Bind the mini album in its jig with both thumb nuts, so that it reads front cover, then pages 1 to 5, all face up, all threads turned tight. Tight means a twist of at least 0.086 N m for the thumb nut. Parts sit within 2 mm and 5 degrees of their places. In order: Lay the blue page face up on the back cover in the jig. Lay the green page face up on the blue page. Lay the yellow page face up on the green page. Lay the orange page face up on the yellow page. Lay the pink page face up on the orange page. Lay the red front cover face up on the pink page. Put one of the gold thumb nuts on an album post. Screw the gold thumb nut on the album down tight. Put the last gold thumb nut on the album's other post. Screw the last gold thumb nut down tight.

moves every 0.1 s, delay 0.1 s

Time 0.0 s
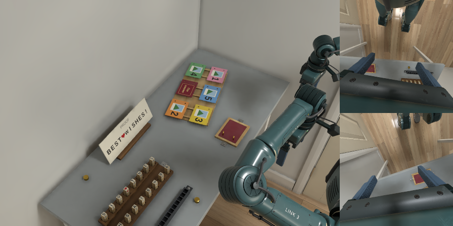C546 R627729496499600500433500425110e701664486 L589711415500600501433501426110e540670360

hold
B500499502
B500496508
B500492516
B500487525
B500483533
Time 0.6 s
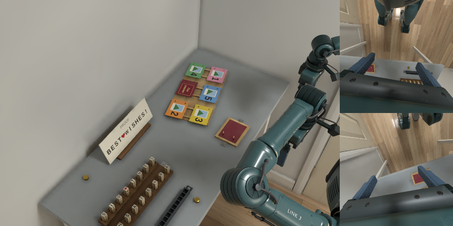C546 R625729497499600500435500424110e700664488 L589711415500600501435501424110e542670359

B500480541
B501476547
B501473554
B501470559
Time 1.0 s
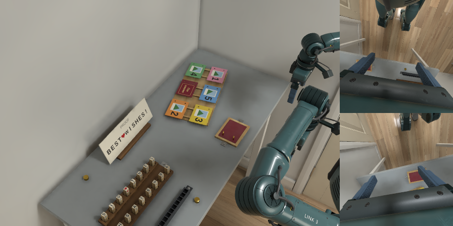C546 R617729499499600500444500417110e692664500 L591711414500600501444501417110e550671352

B502468564
B502466568
B502464572
B502463575
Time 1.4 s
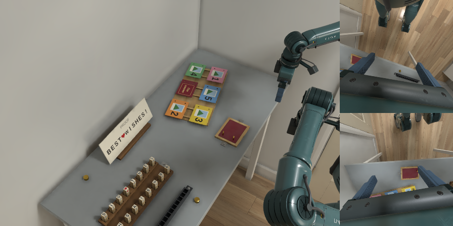C546 R603729502499600500461500408110e676664516 L593711413500600501461501408110e565671345

B502462576
B502461577
B502461577
B502462576
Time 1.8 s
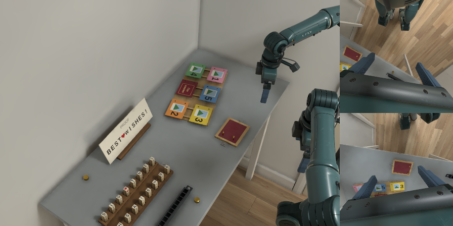C546 R586729501499600500483500401110e654664532 L597711412500600501483501401110e584671339

B502464573
B502465570
B502467566
B502469562
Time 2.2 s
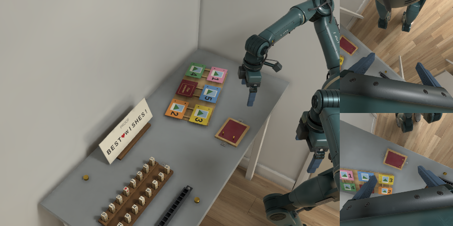C546 R570729496499600500505500400110e629664541 L600711412499600501505501400110e604671339

B501472557
B501475551
B500478544
B500482536
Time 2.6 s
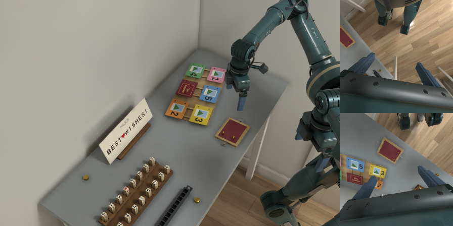C546 R558729490499600500522500403110e609664545 L602711413499600501522501403110e619671341

B500486529
B500490521
B500493513
hold
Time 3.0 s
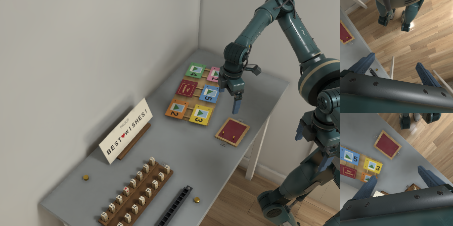C546 R552729486499600500531500405110e598664546 L603711413499600501531501405110e627670343

hold
hold
hold
hold
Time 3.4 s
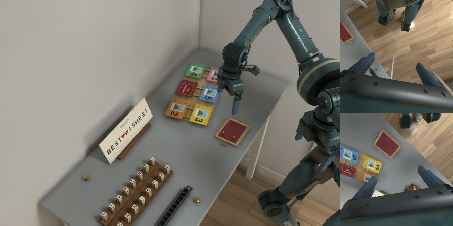C546 R552729486499600500532500405110e597664546 L603711413499600501532501405110e627670343

R500503506500514500485
R499506512500530500500
R499509518500542500500
R499511521500549500500
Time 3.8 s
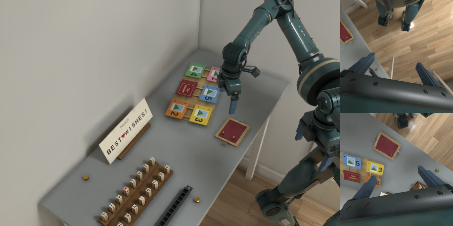C546 R552730489499600499511500401110e598664547 L603711413499600501532501405110e627670343

R499512524500551500500
R498512525500552500500
R498512526500553500500e514493502
R498513526500553500500
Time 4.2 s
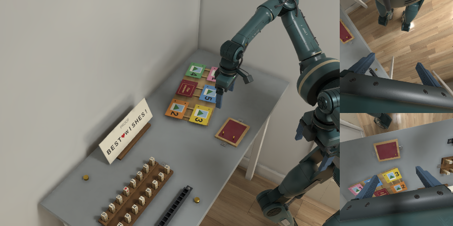C546 R551735499499600499441499419095e604663550 L603711413499600501532501405110e627671343

R499513526500552500500
R499513525500552500500e509500504
R498512525500553500500e507500504
R498513526500553500500e506498501
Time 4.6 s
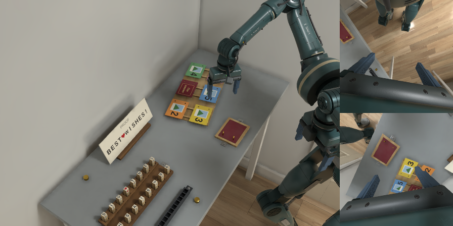C546 R550741510499600499401499485095e609661551 L603711413499600501532501405110e627671343

R498513526501552500500e505501503
R499513525501552500500
R498512526500553500500e504499501
R498512526500553500500e503500502
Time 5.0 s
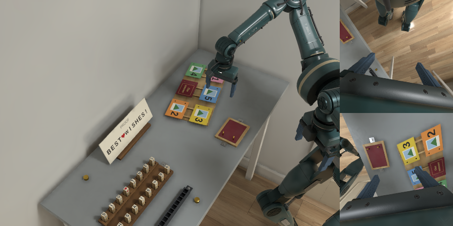C546 R550747521499600499419500559095e611661552 L603711413499600501532501405110e627671343

R498513526500552500500e501500500
R499513526500552500500e500502501
R498513525501553500500e498499499
R498513525500553500500e495495494
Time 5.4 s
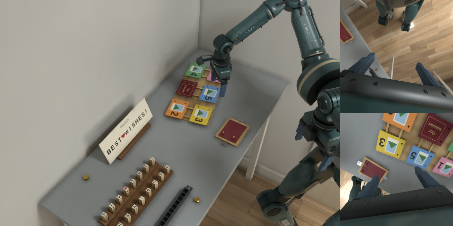C546 R549752532499600499485500599095e612661553 L603711413499600501532501405110e627671344

R499513526500553500500e496500498
R499513526500552500500e496502499
R498513526501552500500e492500495
R498512525501553499500e488497491
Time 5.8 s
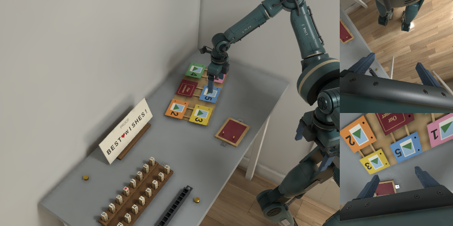C546 R548758543499600499559501581095e611661552 L603711413499600501532501405110e627671343

R499512523500553499500e487497489
R499512521500552500500e489500494
R499514516501549500500e490504498
R499516512500544500500
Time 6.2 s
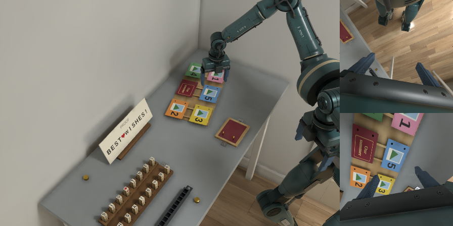C546 R548763553500600500599500515095e606661548 L603711413499600501532501405110e627671344

R500519507500530500500
R500520503500515500500
R500513501500505500500
hold
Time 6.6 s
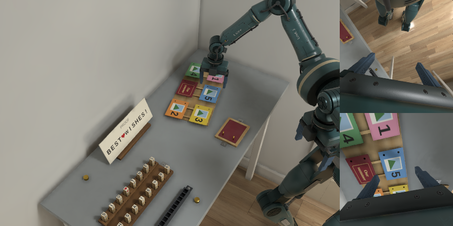C546 R547771557500600500595500469095e600664548 L603711413499600501532501405110e627671344

hold
hold
R498510501
R497520502500501501500
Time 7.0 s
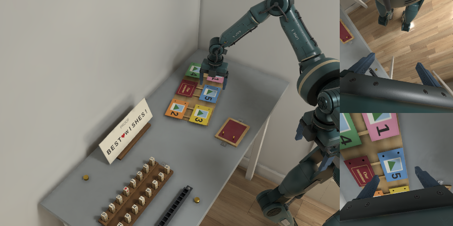C546 R547772557500600500595500468095e600664548 L603711413499600501532501405110e627671344

R497525503
R496521503
R498513501
hold
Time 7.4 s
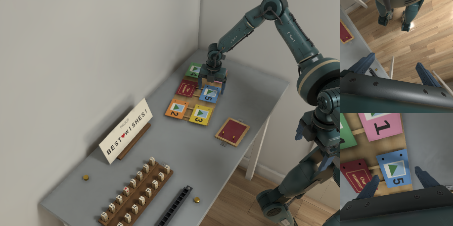C546 R546781558499600499594500467095e595670550 L603711413499600501532501405110e627671344

hold
hold
R500504500
R500508500
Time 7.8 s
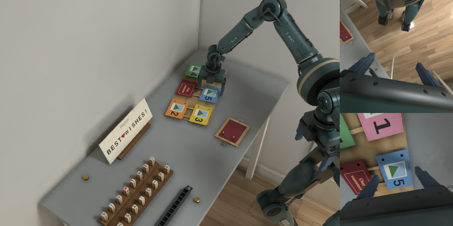C546 R546782558499600500594501467095e595671550 L603711413499600501532501405110e627671344

R499507500
R499504500
hold
hold
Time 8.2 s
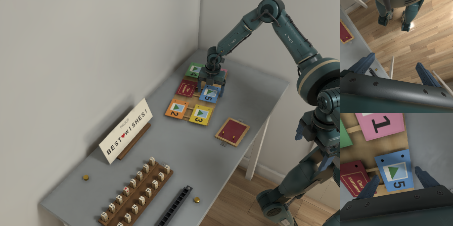C546 R546785558499600499594501467095e594672550 L603711413499600501532501405110e627671344

R500500500500501500480
hold
hold
hold
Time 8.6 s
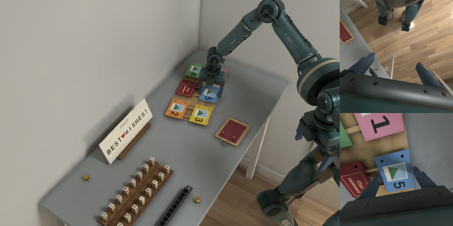C546 R546785558499600499594501466081e593672550 L603711413499600501532501405110e627671344

hold
hold
R500490500500495500500
R501480499500488500500
R503477494500474500500
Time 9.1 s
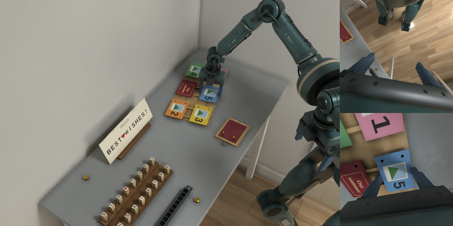C546 R546784558499600499595501469079e594672550 L603711413499600501532501405110e627671344

R506481488500461499500
R509488480500453500500
R512494474500450500500
R514497470500448500500
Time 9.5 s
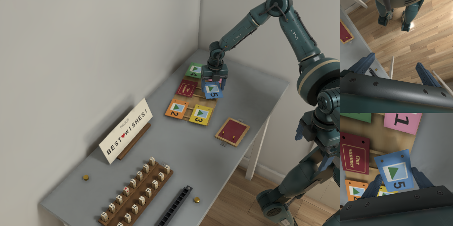C546 R548776553499600500598501521079e601667552 L603711413499600501532501405110e627671344

R514498468500448500500
R514499468499449500500
R515499468499449499500
R515499468500449499500
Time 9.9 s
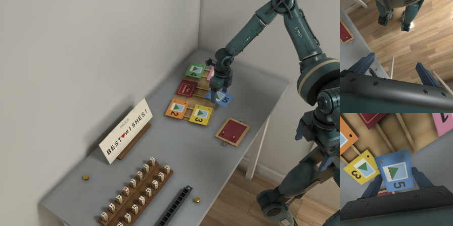C546 R554775540499600500556501583079e606667554 L603711413499600501532501405110e627671344

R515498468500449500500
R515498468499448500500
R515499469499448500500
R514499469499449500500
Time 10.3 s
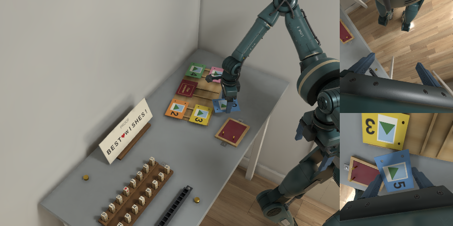C546 R561774526500600500482500598079e607668556 L603711413499600501532501405110e627671344

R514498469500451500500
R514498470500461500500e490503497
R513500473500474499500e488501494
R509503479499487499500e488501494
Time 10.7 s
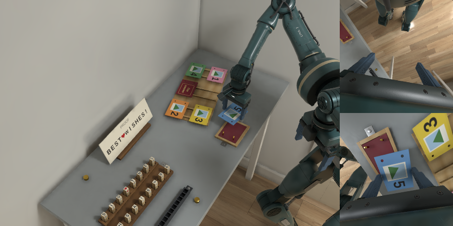C546 R567773513499600500423499564075e605671557 L603711413499600501532501405110e627670344

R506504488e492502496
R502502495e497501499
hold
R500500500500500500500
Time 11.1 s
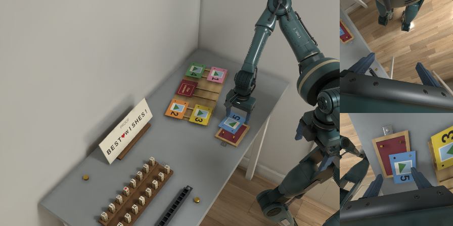C546 R569774507500600500416500554075e601671555 L603711413499600501532501405110e627671344

hold
R500500500500500500520
R496506506500502500500
R492514515500504500500
R492519516500505500500
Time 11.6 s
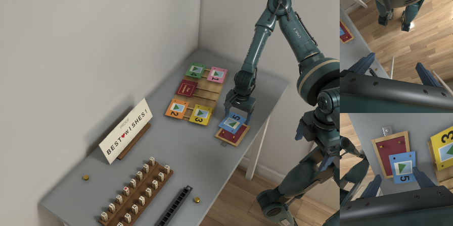C546 R569775507500600500416500555088e601672555 L604711413499600501532501405110e627671344

R495521511500505501500
R498515505
R500507502
R500501500500500500500
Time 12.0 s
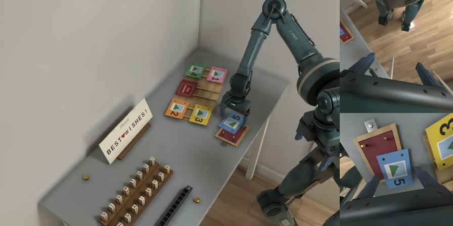C546 R566783512499600500420500560095e599676556 L603711413499600501532501405110e627671344

hold
hold
R500503500
R499507500
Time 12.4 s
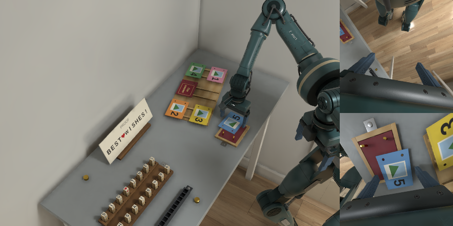C546 R566783512499600500420500560095e598676557 L603711413499600501532501405110e627671344

R499507500
R500505500
hold
hold
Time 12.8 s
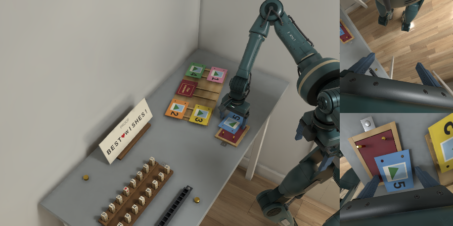C546 R566786512499600500420500560095e597678557 L603711413499600501532501405110e627671344

R500500500500500500480
hold
hold
hold
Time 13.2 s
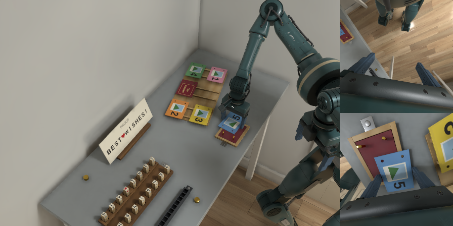C546 R566786512499600500420500560080e597678557 L603711413499600501532501405110e627671344

hold
hold
R500486499
R499473495500499500500
R498472483500497500500
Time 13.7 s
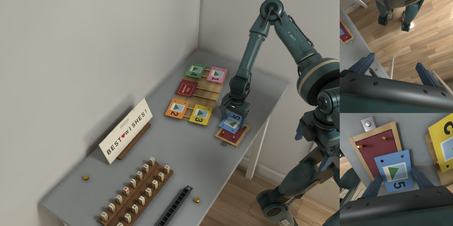C546 R566784512499600500420500560079e598677557 L603711414499600501532501405110e627671344

R498480472500496500500e491490487
R497492474500496500500e484494484
R498501482
R499509490499499500500
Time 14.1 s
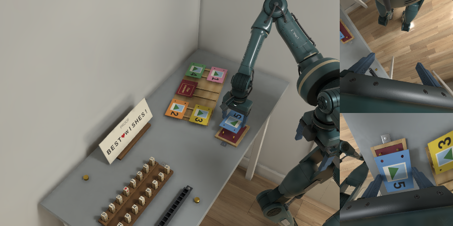C546 R565775503499600500417499556079e596672552 L603711413499600501532501405110e627670344

R500512496
R500508499
hold
hold
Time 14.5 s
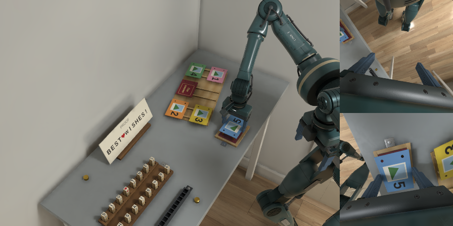C546 R565779500499600499417500555079e592673550 L603711413499600501532501405110e627671344

R500503500
R499506500
R499508500
R500509500
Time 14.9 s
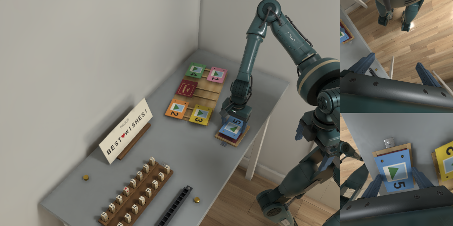C546 R565780500499600499417500555079e591674549 L603711413499600501532501405110e627671344

hold
hold
R500500500
hold
R500501500
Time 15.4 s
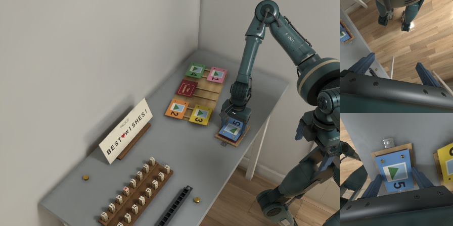C546 R565782500499600499417500555079e589675549 L603711413499600501532501405110e627671344

R500505500
R500509501
R500508501
R500504500
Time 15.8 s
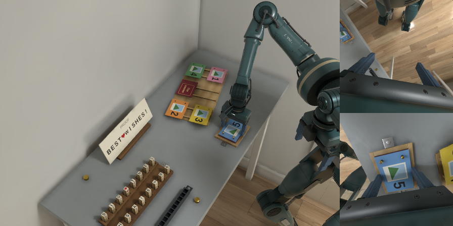C546 R565785501499600499417500555079e588676548 L603711413499600501532501405110e627671344

hold
R500501500
hold
R500500500
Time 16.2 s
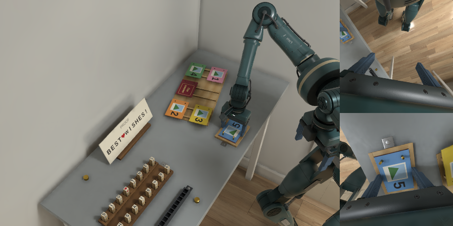C546 R565786500499600499417500555079e587677548 L603711413499600501532501405110e627671344

R500500500500500500516
hold
hold
hold
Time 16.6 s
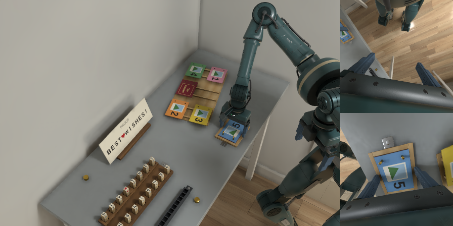C546 R565786500499600499417500555095e587677548 L603711413499600501532501405110e627671344

R500497500
R500485500
R499473503500502500500
R494472516500508500500
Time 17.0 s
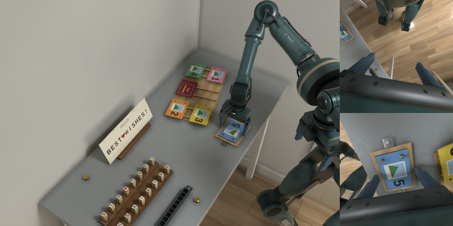C546 R565782501499600499417500555095e589675549 L603711413499600501532501405110e627671344

R489480531500517500500
R484491544500530500500e527497516
R482498553501541500500
R480500557501546500500
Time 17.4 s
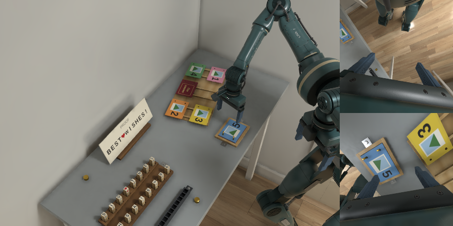C546 R560774515499600499440500580095e601673556 L603711414499600501532501405110e627671343

R480501557500547500500
R480502558501547500500
R480501558501546500500
R480501557501546500500
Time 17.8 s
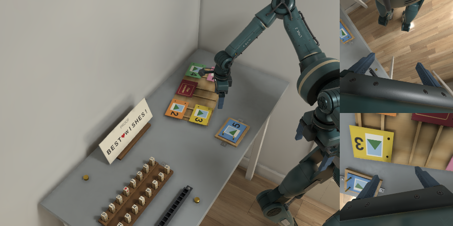C546 R551775540499600500505500600095e607673560 L603711413499600501532501405110e627671343

R480501557501546500500
R480501557501546500500
R480501557501546500500
R480501557501546500500
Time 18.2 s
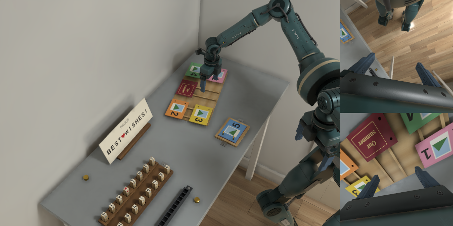C546 R543775565499600500568501573095e606677561 L603711413499600501532501405110e627671343

R480501556501546500500
R481501553501543500500
R481501549501541500500
R485503541501538500500
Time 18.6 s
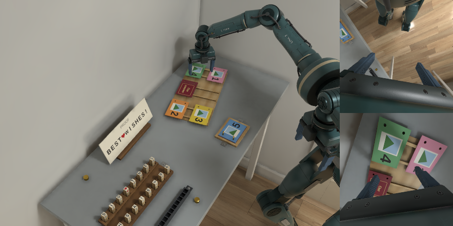C546 R535776588500600500599500516095e599687563 L603711413499600501532501405110e627671343

R489504532501534500500
R492508523501526500500
R495516513501515500500
R498518506501506500500
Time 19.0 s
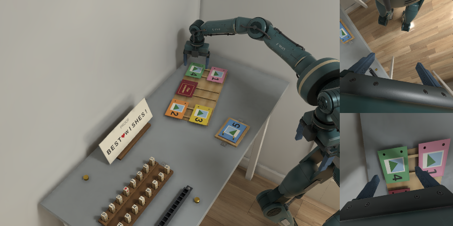C546 R531778600501600500596499471095e590699560 L603711413499600501532501405110e627671343

R499510503
hold
hold
hold
R502505500500501501500
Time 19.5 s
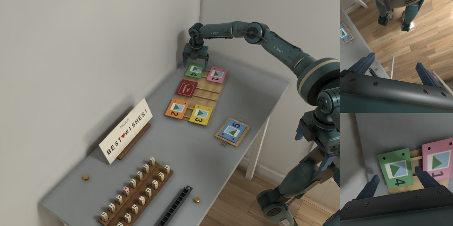C546 R531782601501600500595499468095e587703559 L603711413499600501532501405110e627671344

R503508501
R502507501499501501500
R500504500
hold
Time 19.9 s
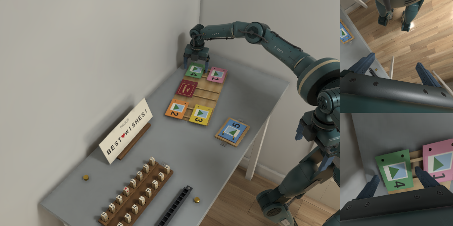C546 R531784602500600500594500467095e588704560 L603711413499600501532501405110e627671344

hold
R500500500500500500479
hold
hold
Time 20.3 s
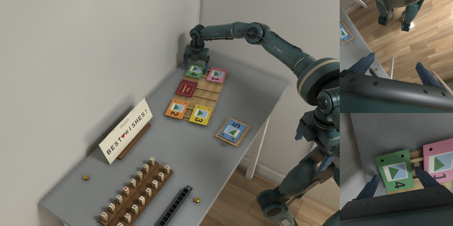C546 R531785602499600500594500467095e588704560 L603711413499600501532501405110e627671344

hold
hold
hold
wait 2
R501485498500496500500
